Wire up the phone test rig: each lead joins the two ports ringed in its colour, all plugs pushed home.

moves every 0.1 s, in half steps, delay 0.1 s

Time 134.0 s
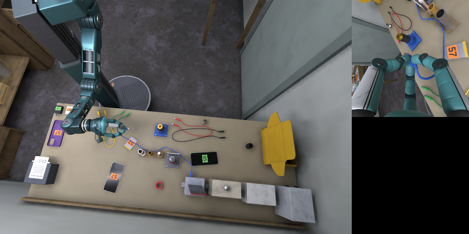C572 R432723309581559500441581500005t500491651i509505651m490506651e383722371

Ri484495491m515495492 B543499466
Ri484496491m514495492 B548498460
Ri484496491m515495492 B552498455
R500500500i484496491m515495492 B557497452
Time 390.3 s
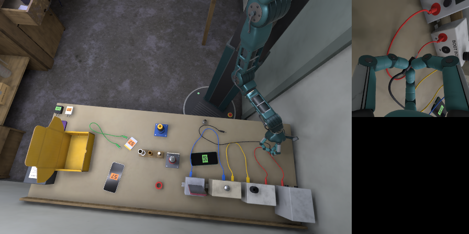C572 R635750278504571430414467462009t500487636i510505636m488507635e586695369

R500496500i500499500m505494495e500526502
Ri500499500m505494495e500532502
Ri500499500m505494495e500536500
Ri500499500m505494495e500538498
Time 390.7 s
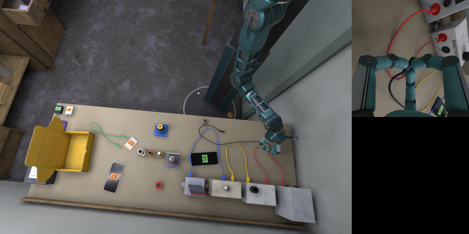C572 R635749278504571430414467461009t500487636i510506636m488507635e585701369

Ri500499500m505494495e502538498
Ri500499500m505494495e502540496
Ri500499500m505494495e502540496
Ri500499500m505494495e504540494
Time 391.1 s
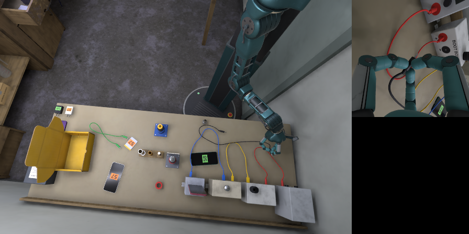C572 R635749278504571430414467461009t500487636i510506636m488507635e586709369

Ri500499500m505494495e504540494
Ri500499500m505494495e504540492
Ri500499500m505494495e506540492
Ri500499500m505494495e506540490
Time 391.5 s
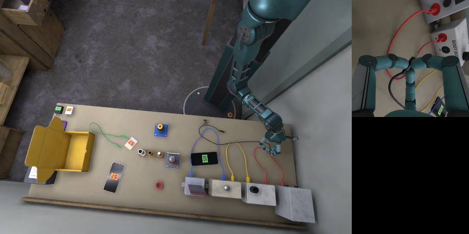C572 R635749278504571430414467461009t500487636i510506636m488507635e586718368

R500500498i500499500m505494495e506536490
Ri500499500m505494495e506528490
R500502500i500499500m505494495e504522492
Ri500499500m505494495e504518494
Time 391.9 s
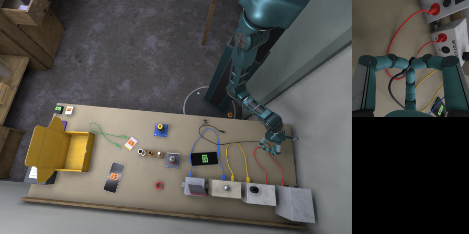C572 R635749278504571430414467461009t500487636i510506636m488507635e588725366

Ri500499500m505494495
Ri500499500m505494495e502510498
Ri500499500m505494495
Ri500499500m505494495
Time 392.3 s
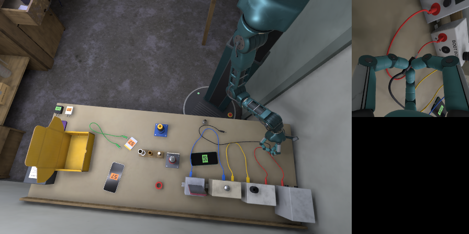C572 R635749278504571430414467462009t500487636i510506636m488507635e588728365

Ri500499500m505494495
Ri500499500m505494495
Ri500499500m505494495
R498502498i500499500m505494495
R492502492500502500500i500499500m505494495
R483502483500504500500i500499500m505494495
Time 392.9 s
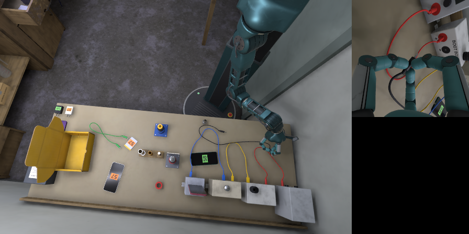C572 R635750278504571430414467461009t500487636i510506636m488507635e588729364

R473506469498506500500i500499500m505494495
R461508457498510500500i500499500m505494495
R448512446496516500500i500499500m505494496
R442512438496520500500i500499500m505494496
